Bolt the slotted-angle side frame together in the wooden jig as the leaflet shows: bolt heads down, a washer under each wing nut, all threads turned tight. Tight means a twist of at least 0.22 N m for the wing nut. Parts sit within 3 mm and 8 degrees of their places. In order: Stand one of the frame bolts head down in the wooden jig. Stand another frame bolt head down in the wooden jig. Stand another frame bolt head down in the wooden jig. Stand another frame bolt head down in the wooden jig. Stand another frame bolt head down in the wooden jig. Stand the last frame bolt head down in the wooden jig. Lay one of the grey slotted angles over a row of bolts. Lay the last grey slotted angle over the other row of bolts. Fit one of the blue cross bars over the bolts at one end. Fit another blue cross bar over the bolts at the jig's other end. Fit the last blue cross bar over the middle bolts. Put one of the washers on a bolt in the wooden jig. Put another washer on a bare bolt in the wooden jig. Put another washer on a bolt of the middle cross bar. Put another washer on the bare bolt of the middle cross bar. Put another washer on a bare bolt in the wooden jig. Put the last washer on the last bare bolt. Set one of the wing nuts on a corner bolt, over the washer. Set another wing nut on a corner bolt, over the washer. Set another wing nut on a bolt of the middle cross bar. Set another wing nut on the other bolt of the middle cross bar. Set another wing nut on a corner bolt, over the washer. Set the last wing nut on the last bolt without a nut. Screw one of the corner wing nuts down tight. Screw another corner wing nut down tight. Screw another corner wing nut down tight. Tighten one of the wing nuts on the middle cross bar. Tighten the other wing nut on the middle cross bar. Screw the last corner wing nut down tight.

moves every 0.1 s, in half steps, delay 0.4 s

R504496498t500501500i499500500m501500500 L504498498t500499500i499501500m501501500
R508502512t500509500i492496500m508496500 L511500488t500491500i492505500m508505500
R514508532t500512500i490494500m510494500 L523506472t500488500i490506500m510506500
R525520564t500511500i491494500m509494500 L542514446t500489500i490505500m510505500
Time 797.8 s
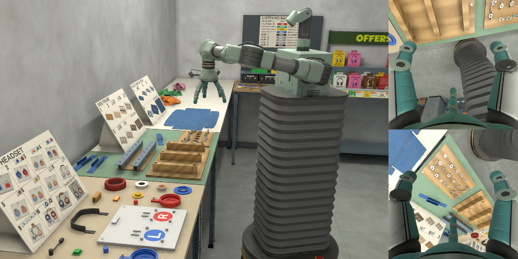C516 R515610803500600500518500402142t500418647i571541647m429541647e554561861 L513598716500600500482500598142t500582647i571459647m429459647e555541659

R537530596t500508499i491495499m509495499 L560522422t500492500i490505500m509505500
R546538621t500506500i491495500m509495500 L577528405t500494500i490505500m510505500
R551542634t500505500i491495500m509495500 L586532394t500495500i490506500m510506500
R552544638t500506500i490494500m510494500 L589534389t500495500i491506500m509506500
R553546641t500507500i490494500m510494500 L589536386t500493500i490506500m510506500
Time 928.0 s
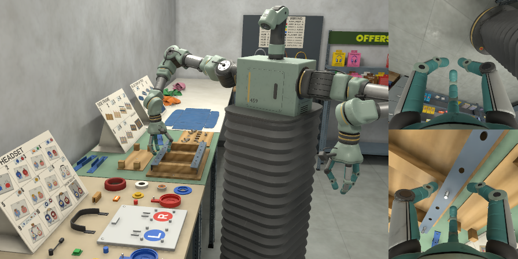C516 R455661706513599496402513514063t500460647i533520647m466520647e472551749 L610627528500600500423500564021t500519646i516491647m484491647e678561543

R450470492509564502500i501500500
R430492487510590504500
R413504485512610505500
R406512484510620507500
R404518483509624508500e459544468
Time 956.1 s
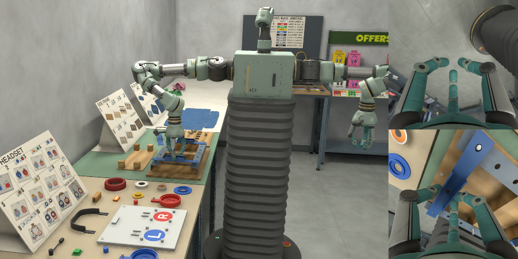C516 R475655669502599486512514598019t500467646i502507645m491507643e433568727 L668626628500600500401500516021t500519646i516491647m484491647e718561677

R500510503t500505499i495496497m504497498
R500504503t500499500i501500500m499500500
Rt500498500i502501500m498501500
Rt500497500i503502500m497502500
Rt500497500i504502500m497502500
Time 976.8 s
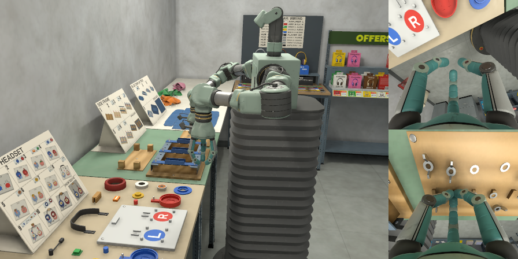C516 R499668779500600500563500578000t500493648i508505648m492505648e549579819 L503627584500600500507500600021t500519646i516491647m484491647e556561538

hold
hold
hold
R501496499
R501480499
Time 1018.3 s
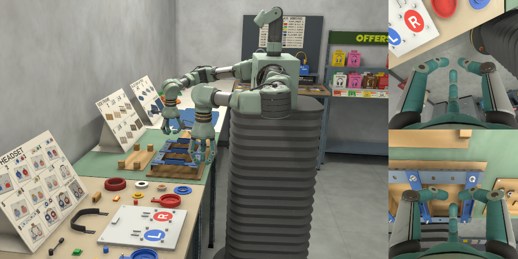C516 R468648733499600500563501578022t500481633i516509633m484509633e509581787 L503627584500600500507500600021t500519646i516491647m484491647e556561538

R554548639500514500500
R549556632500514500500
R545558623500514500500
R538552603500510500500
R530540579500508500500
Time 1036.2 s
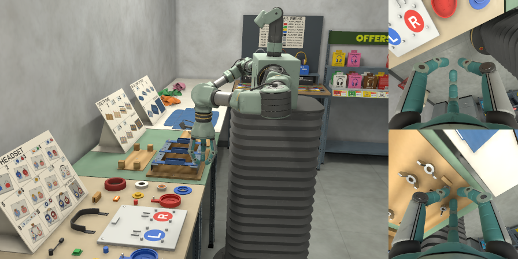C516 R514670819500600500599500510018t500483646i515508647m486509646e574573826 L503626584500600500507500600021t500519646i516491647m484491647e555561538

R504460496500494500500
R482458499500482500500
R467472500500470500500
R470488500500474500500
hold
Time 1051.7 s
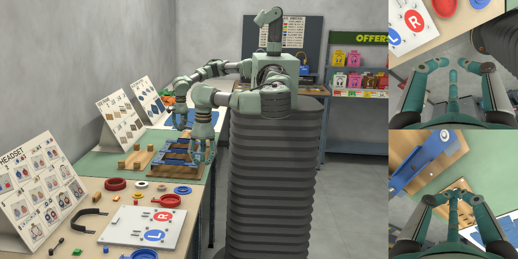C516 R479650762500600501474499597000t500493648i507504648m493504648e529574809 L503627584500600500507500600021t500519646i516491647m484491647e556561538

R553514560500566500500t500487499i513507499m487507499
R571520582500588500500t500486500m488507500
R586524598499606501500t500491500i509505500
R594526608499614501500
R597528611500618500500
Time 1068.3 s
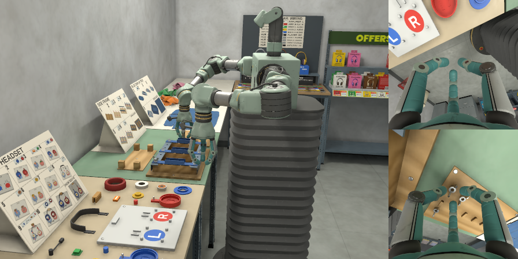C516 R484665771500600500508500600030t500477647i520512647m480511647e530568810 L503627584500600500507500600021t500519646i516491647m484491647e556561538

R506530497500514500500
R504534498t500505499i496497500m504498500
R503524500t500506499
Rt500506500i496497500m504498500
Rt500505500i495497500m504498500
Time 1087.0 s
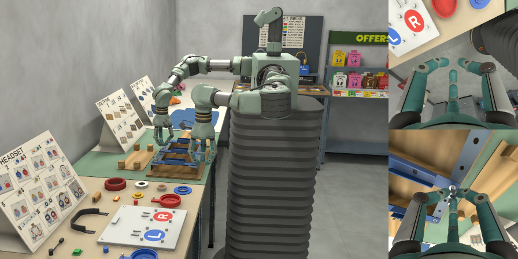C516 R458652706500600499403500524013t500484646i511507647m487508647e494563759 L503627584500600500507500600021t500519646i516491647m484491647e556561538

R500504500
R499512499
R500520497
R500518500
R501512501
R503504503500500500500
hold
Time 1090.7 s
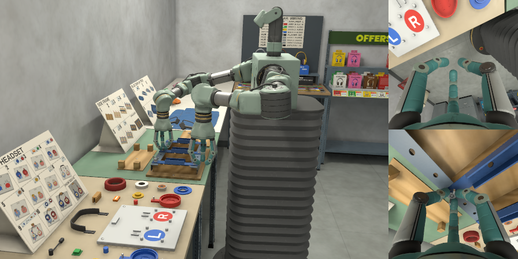C516 R459657705500600500508500400013t500484646i510507646m488508646e499589763 L503627584500600500507500600021t500519646i516491647m484491647e556561538

R501498501500544500500
R503498503500514500500
hold
hold
Rt500503499m501496499
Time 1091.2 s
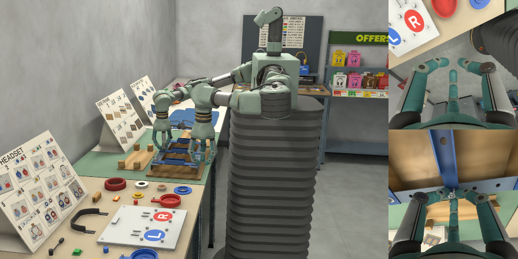C516 R458657705500600500423500436013t500484646i510507646m489508646e501596761 L503627584500600500507500600021t500519646i516491647m484491647e556561538

Rt500501500i500499500m500499500
Rt500499500i501500500m499500500
Rt500498500i502501500m498501500
Rt500497500i503502500m497501500
Ri502501500
Rt500500499
Rt500501500m498500500
R501494501t500498500i504502500m495501500
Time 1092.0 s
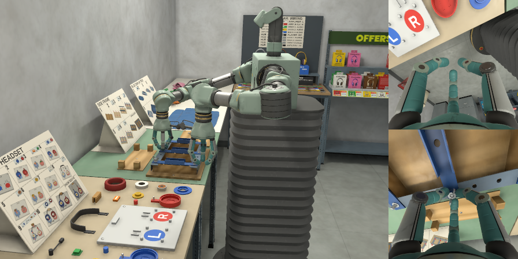C516 R458657705500600500419500441016t500482647i512507646m488510646e501596761 L503627584500600500507500600021t500519646i516491647m484491647e556561538

R503476503t500496500i506503500m492501500
R505456507i506503500m491501500
R511448524500496500500m493501500
R516454545500494500500m496500500
R526470573500490500500m501500500
R534484596500486500500
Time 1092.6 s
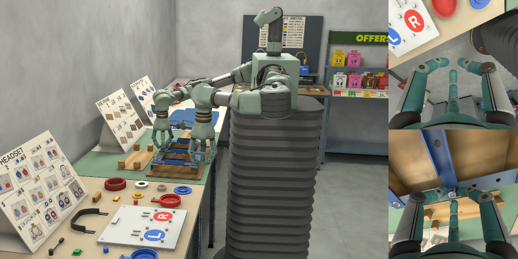C516 R458655705500600500419500441027t500478646i517510646m482512646e501596761 L503627584500600500507500600021t500519646i516491647m484491647e556561538

R543494619500482500500m503499500
R548498634500480500500
R551500642500480500500
R550500644500480500500
R551504642500480500500
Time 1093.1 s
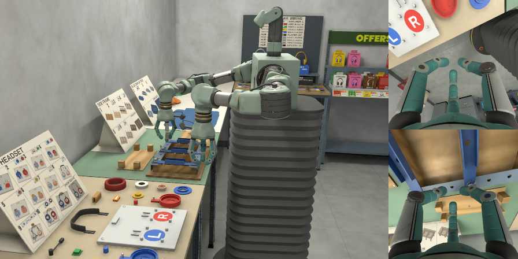C516 R463648719500600500424500435031t500477646i520512647m479512646e504590773 L503627584500600500507500600021t500519646i516491647m484491647e556561538

R551508642500480500500
R551514642501480499500
R551520642501480499500
R550522641500480500500
R550524641500480500500
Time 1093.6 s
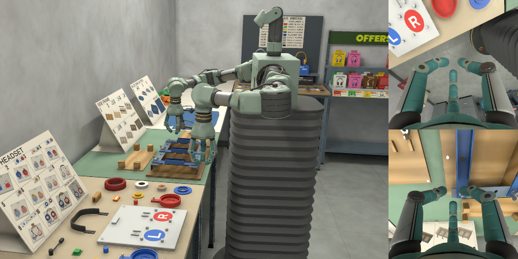C516 R473648750500600500435499424030t500477646i520512647m480511646e521587799 L503627584500600500507500600021t500519646i516491647m484491647e556561538

R550524641500480500500
R550524641500480500500
R550526641500480500500
R548528637500480500500
R546532630500480500500
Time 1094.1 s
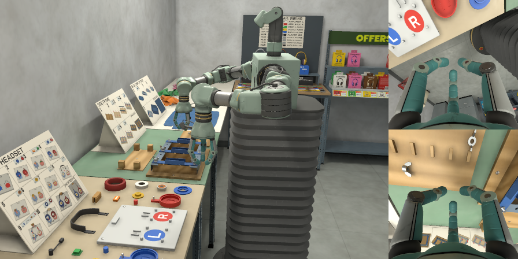C516 R484654782500600500448500415030t500477646i520512647m480511646e543583815 L503626584500600500507500600021t500519646i516491647m484491647e556561538

R542532617501482501500
R533528591501488501500
R524522563501492501500
R514512535
hold
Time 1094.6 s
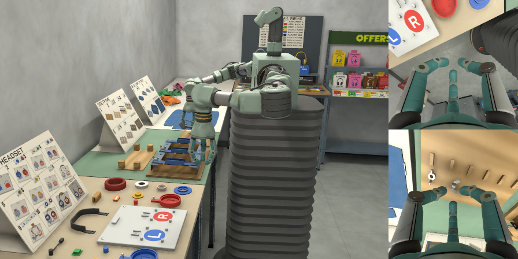C516 R494661813500600499461499408030t500477646i520512647m480511646e559579822 L503626584500600500507500600021t500519646i516491647m484491647e556561538

hold
hold
hold
hold
R503498497
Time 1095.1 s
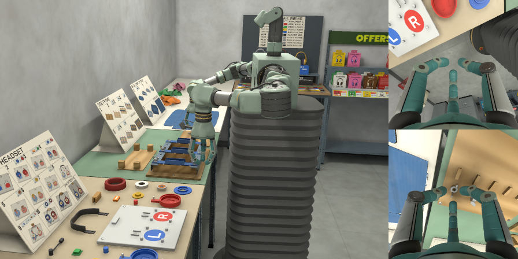C516 R498665824500600500466500406030t500477646i520512647m480511646e564578823 L503626584500600500507500600021t500519646i516491647m484491647e556561538

R501498496
hold
R500496497500498500500
R501496499
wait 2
R504500498500490500500
R504504498500480500500
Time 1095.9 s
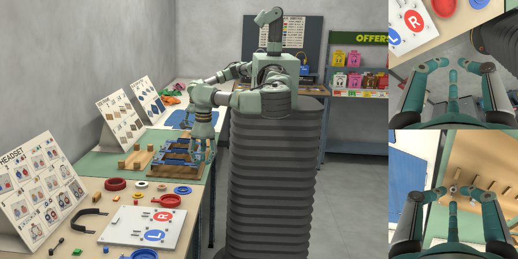C516 R498665824500600500466500406030t500477646i520512647m480511646e563579823 L503626584500600500507500600021t500519646i516491647m484491647e556561538

R504514498500478500500
R503522500500482500500
R503528500
R501526499t500503500i497498500m503499500
R501518499t500504500i496498500
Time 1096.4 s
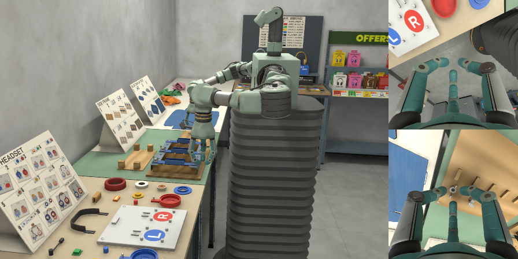C516 R498665823500600500474500404030t500477646i520512647m480511646e563579823 L503626584500600500507500600021t500519646i516491647m484491647e556561538

Rt500504500i496498500m503498500
Rt500504500i496497500m503498500
Rt500504500i496497500m503498500
Rt500504500i496497500m503498500
Rt500504500i496498500m503498500
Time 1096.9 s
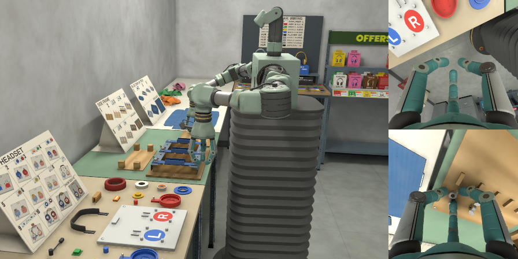C516 R498671823500600500479500402025t500480646i517510646m482510646e562581823 L503626584500600500507500600021t500519646i516491647m484491647e556561538

Rt500499500i496497500m504498500
Rt500499500i500500499
Ri501500500m504497500
Rm504497500
Rm504497500
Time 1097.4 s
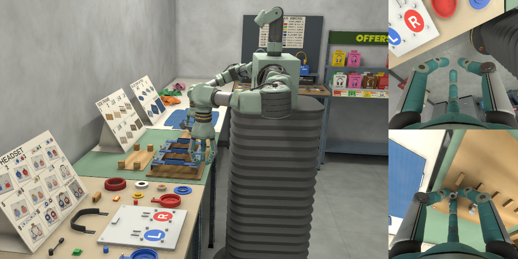C516 R499671823500600500479500402016t500484647i513508647m485509647e562581823 L503626584500600500507500600021t500519646i516491647m484491647e555561538

Rt500503499i497499499m502498499
Rt500505498i495497497m503498497
Ri494497497
Ri495497498m504497498
R503496500
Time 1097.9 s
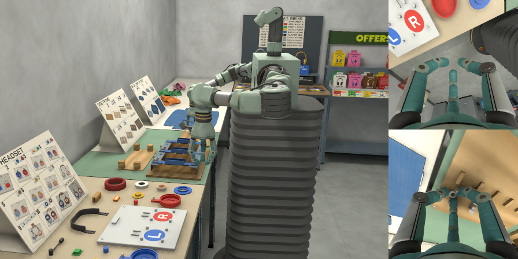C516 R498670823500600500479500402015t500483647i514508647m489507647e562581823 L503627584500600500507500600021t500519646i516491647m484491647e555561538

R503476500i496496498
R503454497500496500500i497496498
R501434484500482500500
R500430467500462500500
R496444445500434500500
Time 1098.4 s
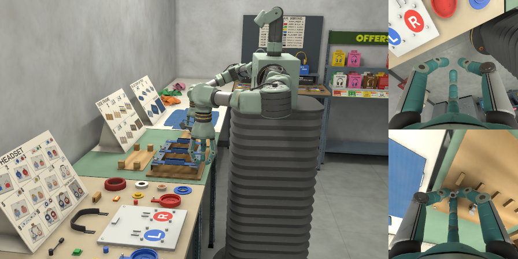C516 R498671823500600500479500402013t500484646i513508647m489507646e562581823 L503626584500600500507500600021t500519646i516491647m484491647e556561538

R494464427500410500500
R493480410500390500500
R492484400500378500500
R491482397500372500500e464500492
R491482397499372499500e454500488
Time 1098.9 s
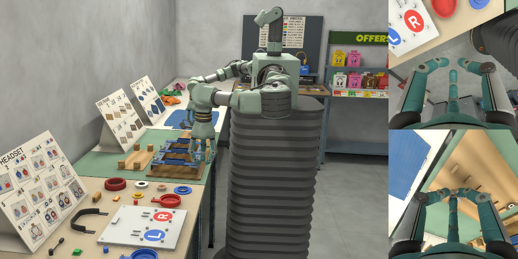C516 R498658817500600500507500400013t500484646i513507647m489506646e564576824 L503626584500600500507500600021t500519646i516491647m484491647e556561538

R491482397499372499500e448500485
R493482396499372499500
R493482396500370500500
R493482396499370501500
R493482396499370501500
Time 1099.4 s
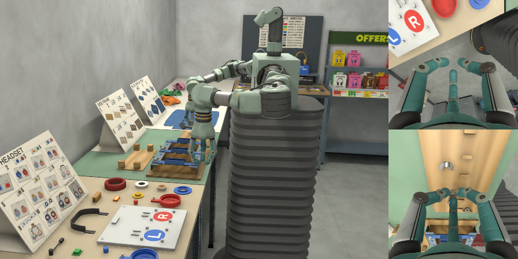C516 R496655795500600500585500448013t500484646i513507647m489506646e558576823 L503626584500600500507500600021t500519646i516491647m484491647e556561538

R494482397499372499500
R499482398500372500500i496496498m503499498
R504482398500372500500
R510484398499372501500
R513486398499370499500
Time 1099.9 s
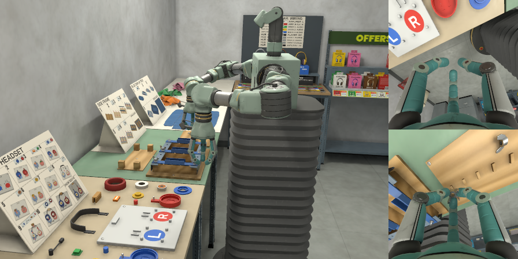C516 R494651771500600500590500545013t500484646i513507647m489506646e546577818 L503627584500600500507500600021t500519646i516491647m484491647e556561538

R516490397499370499500e420478445
R518492397500372500500
R520494399499372501500
R520496399497372500500
R517498399499372499500
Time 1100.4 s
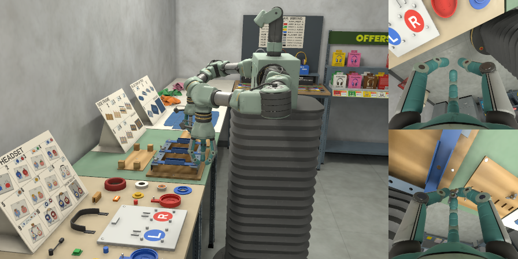C516 R495648748500600500510500599013t500484646i513507647m489507646e530575809 L503627584500600500507500600021t500519646i516491647m484491647e556561538

R517498399500372500500
R517502399500370500500
R518504400500372500500
R517510404499378499500
R515514413497388500500
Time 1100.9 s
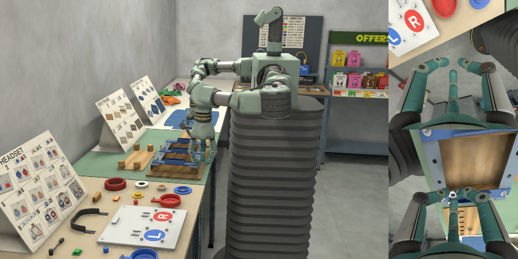C516 R498648725500600500422500562013t500484646i513507647m489507646e512570793 L503627584500600500507500600021t500519646i516491647m484491647e556561538

R513514433497412500500
R511510453499436501500m502498500
R507506474500464500500
hold
hold
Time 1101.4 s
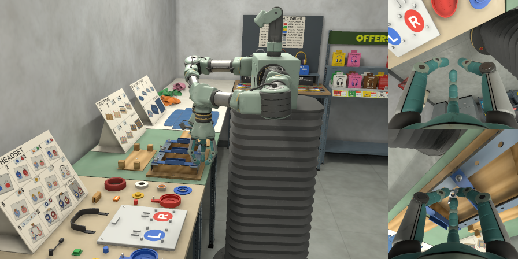C516 R502650703500600500404500473013t500484646i513507647m490507646e497565770 L503627584500600500507500600021t500519646i516491647m484491647e556561538

hold
hold
hold
R503496503
R502496504
hold
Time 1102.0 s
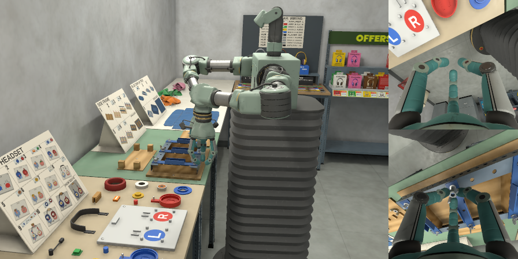C516 R502652698500600500412500453014t500484646i513507647m489507647e495564762 L503627584500600500507500600021t500519646i516491647m484491647e556561538

R502498504
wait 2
Rm503497498
R503502500
R503510500
R501518499
R503520500
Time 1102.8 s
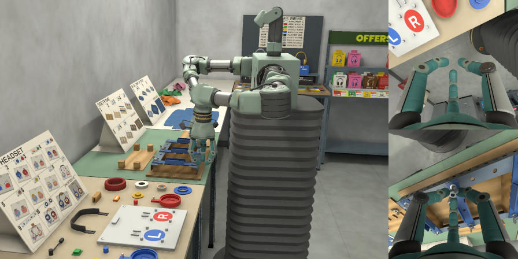C516 R502651699500600500412500453014t500484646i513507647m489507647e495564762 L503627584500600500507500600021t500519646i516491647m484491647e556561538

R501516501
R503508503
hold
hold
hold
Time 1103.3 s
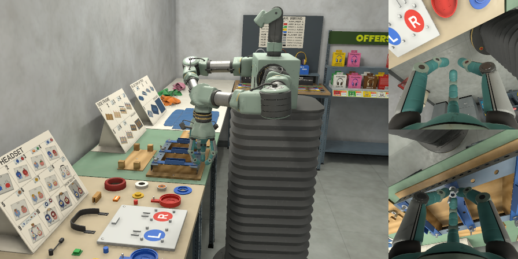C516 R502654698500600500412500453013t500484647i513507647m489506647e494566762 L503627584500600500507500600021t500519646i516491647m484491647e556561538

R500494503
R500488503
hold
R500492503
R502498504
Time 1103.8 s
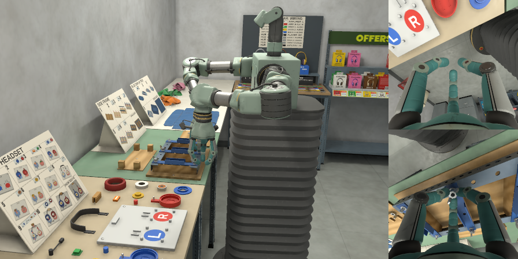C516 R502655698500600500412500453013t500484646i513507647m490506646e494567761 L503627584500600500507500600021t500519646i516491647m484491647e556561538

R502502504
R503506503
R501508501
hold
R501502501m502499499
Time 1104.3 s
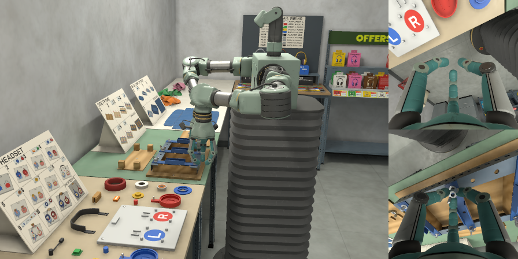C516 R502654698500600500412500453013t500484647i513507647m490506646e495566762 L503627584500600500507500600021t500519646i516491647m484491647e556561538

hold
hold
hold
R501502501
R504506501500508500500
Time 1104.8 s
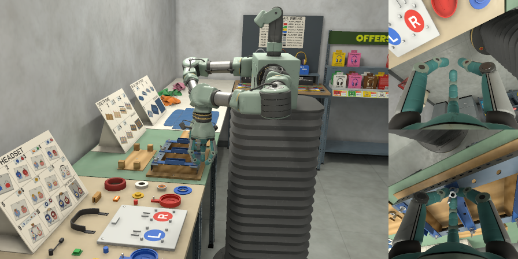C516 R502656698500600500412500453013t500484647i513507647m490506646e495567762 L503627584500600500507500600021t500519646i516491647m484491647e556561538

R503506503500548500500
R503502503500592500500e511546518
R503500503500624500500
R504500504499636501500
R504500504501638501500m501496498
R504498504501638501500
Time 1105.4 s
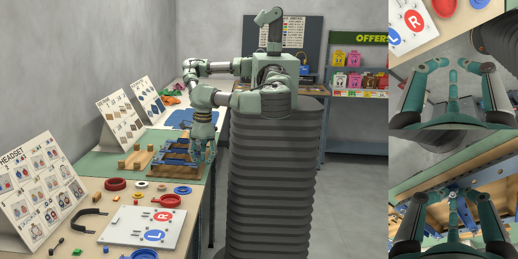C516 R502657698500600500408500461013t500484647i513507647m489507647e495568762 L503627584500600500507500600021t500519646i516491647m484491647e556561538

R504498501500638500500e519560512
R504498501499640501500
R504500501499640501500i496499498m502495498
R506498503501638501500
R506498500500638500500e524560500
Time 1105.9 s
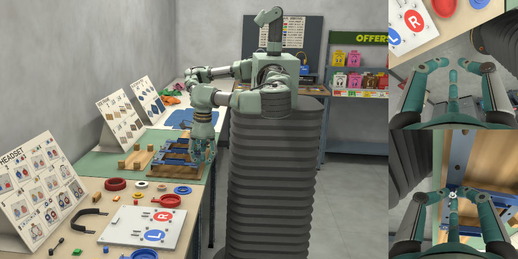C516 R502657699500600500418500557014t500484647i513506647m489508646e498580767 L503627584500600500507500600021t500519646i516491647m484491647e556561538

R506498500500638500500
R506500500500638500500
R504498498500638500500
R504498498500636500500
R503498497500634500500
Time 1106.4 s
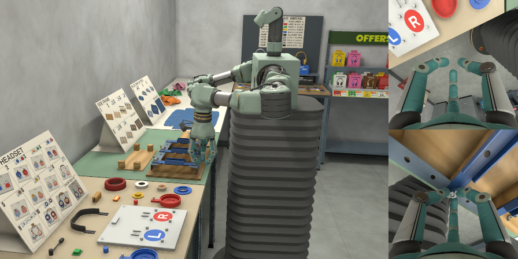C516 R503657699500600500511500599014t500484647i513506646m489508646e503593769 L503627584500600500507500600021t500519646i516491647m484491647e556561538

R501498499501632501500e508522491
R501498499500632500500e501506493
R501498499500632500500e496494496
R501498499500632500500e496496496
R500498500500632500500e494494497
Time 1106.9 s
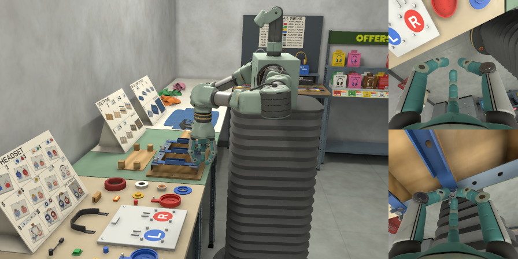C516 R503657698500600500592500538014t500484647i513506646m489508646e509605768 L503627584500600500507500600021t500519646i516491647m484491647e556561538

R500498500500632500500e497500497
R500498500500632500500e499500499
R499498501500632500500e503506497
R499498501500632500500e504508498
R499498501500632500500
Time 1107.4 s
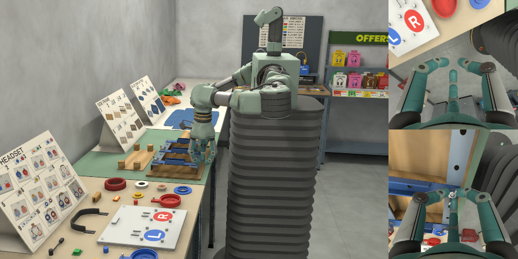C516 R503657698500600500581500441014t500483647i513506646m489507646e508606767 L503627584500600500507500600021t500519646i516491647m484491647e556561538

R500498503500612500500e511518497
R500498503500568500500
R501498501500528500500
hold
hold
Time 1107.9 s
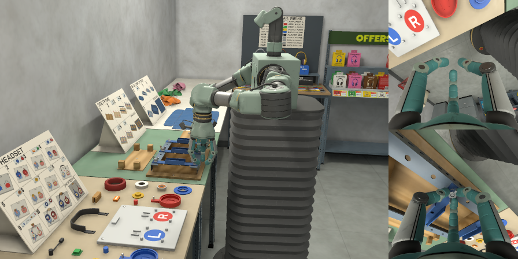C516 R502657698500600500492500400014t500483647i513506646m489507646e509607767 L503627584500600500507500600021t500519646i516491647m484491647e556561538

R501498501499500501500t500505498i497500499m502495499
hold
hold
Rt500503499i498500500m501497499
Rt500501500i500499500m500500499
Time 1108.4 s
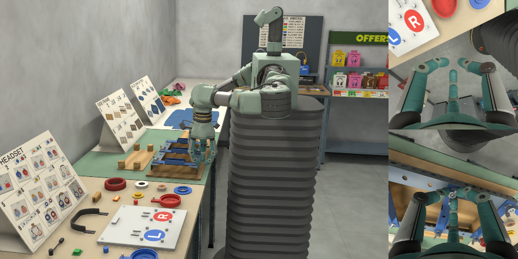C516 R502657698501600500463501407014t500483647i513506646m489507646e510609767 L503627584500600500507500600021t500519646i516491647m484491647e556561538

Rt500499500i501500500m499501500
Rt500497500i502501500m497501500
Rm497501500
Ri502501500
Rt500501500
Rt500501500i501501500m498501500
R503488503t500497500i504504500m494503500
R502468504
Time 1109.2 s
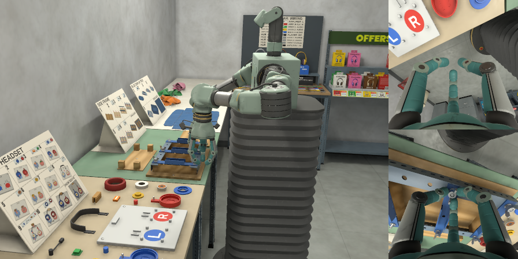C516 R502657698500600500463500407018t500480647i515507646m487508646e510609767 L503627584500600500507500600021t500519646i516491647m484491647e556561538

R502452515500498500500
R504448534500496500500i502501500
R507460563500490500500
R508476592500486500500
R508490616500482500500
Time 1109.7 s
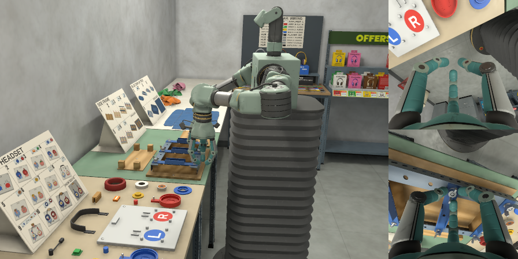C516 R502655698500600500463500407026t500478647i518510646m482511646e510608767 L503627584500600500507500600021t500519646i516491647m484491647e556561538

R508496636500478500500
R510500648500476500500
R512502652500476500500
R512514652501476499500
R510530648501476499500
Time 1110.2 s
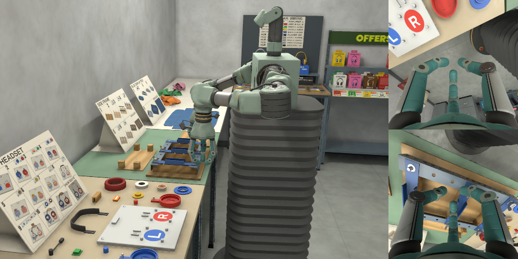C516 R503648713500600500470500405030t500477647i520511646m480512646e513601781 L503627584500600500507500600021t500519646i516491647m484491647e556561538

R510550637500478500500
R508566621500482500500
R507566599501484501500
R506556573501488501500
R505536548
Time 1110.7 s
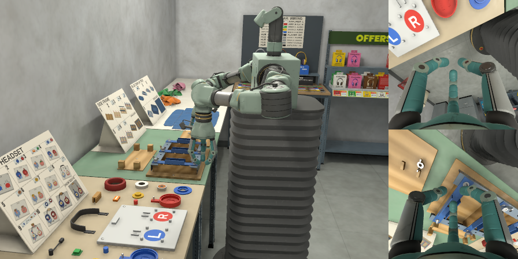C516 R505650746501600500489500401030t500477647i520511646m480512646e536593808 L503627584500600500507500600021t500519646i516491647m484491647e556561538

R504518522
hold
hold
R503498500500500500500
hold
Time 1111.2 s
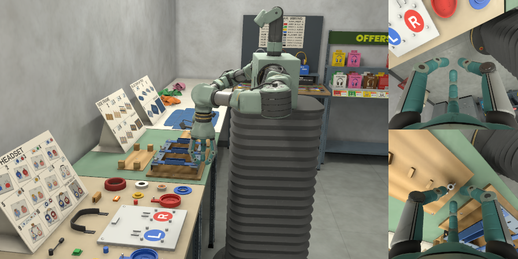C516 R506664767501600500500500400030t500477647i520511646m480512646e553590817 L503626584500600500507500600021t500519646i516491647m484491647e556561538

R503502500500504500500
R501512501500512500500
R501522499500516500500
R501532499
R501532499t500506500i496498500m504497500
hold
